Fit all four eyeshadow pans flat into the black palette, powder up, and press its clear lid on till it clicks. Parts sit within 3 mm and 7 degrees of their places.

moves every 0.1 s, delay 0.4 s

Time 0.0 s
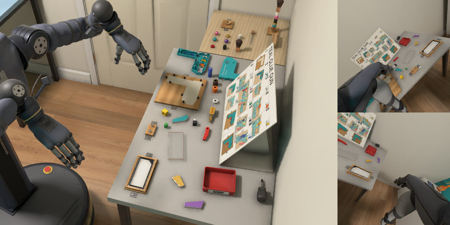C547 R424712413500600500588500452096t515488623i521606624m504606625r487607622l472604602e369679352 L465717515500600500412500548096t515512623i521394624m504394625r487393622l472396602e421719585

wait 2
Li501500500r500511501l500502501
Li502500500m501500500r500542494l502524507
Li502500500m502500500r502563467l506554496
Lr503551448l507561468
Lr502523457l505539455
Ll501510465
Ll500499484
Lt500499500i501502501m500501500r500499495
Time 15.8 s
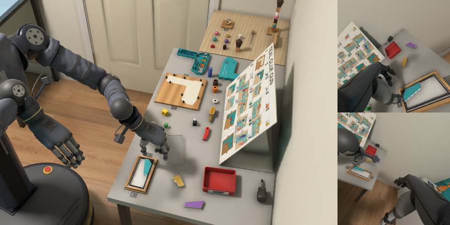C547 R424712413500600500588500452096t515488623i521606624m504606625r487607622l472604602e369679352 L488759445501600501402501519048t515494626i521409627m505453603r490460566l479461559e442745519

L500493501500503500500t500492501i500507501
L501479504501507500500t500489501i500512501
L504475519502516499500t500486501i500512501
L509482542504527498500t500489496i500507498e505484553
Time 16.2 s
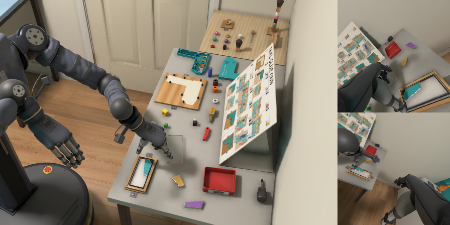C547 R424712413500600500588500452096t515488623i521606624m504606625r487607622l472604602e369679352 L488759445501600501402501519071t515512623i515395624m506456577r490460566l479461559e442745519

L510491560505535498500t500491495i500507492
L504496567505539497500t500495493i500504493
L493498567505541496500t500498500i500500501m500500499
L481497564504541495500t500499499i500501499m500500498r500500499l500500499
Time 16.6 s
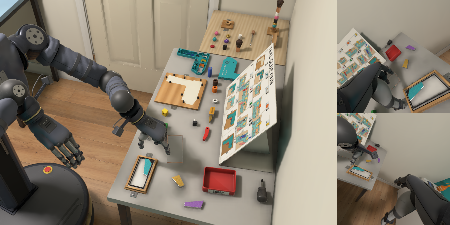C547 R424712412500600500588500452096t515488623i521606624m504606625r487607622l472604602e369679352 L489752448502600502405501531054t515501624i515408626m506457575r490460566l479461559e444742523

L474496556503538495500t500500498i499500498m501500500r500500501l500501500
L471497544502532496500t501500497m500500501r500500501
L471499536502528496500t500500498i500500498m500500501l500500501
L473500529501524497500e474438539
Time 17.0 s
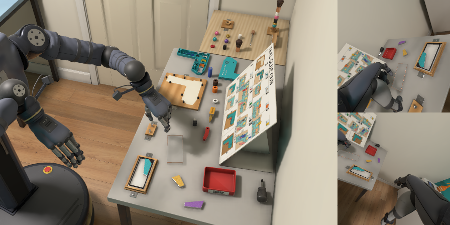C547 R424712413500600500588500452096t515488623i521606624m504606625r487607622l472604602e369679352 L491750475510599507436501576042t515492619i515413621m506457574r490460566l479461559e440734556

L476500518501520498500e484417528
L479500511500515499500
L482499512500512499500
L482500513500512498500
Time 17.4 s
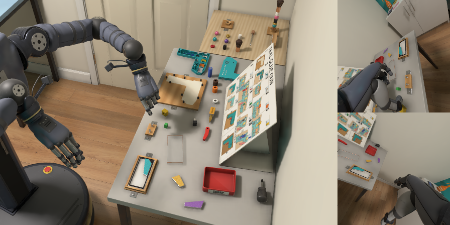C547 R424712413500600500588500452096t515488623i521606624m504606625r487607622l472604602e369679352 L480748495521598504480501598041t516492617i514414618m506457574r490460566l479461559e426716582

L482500513500512498500
L482505513500513498500
L483509511499514498500
L489508507499510499500
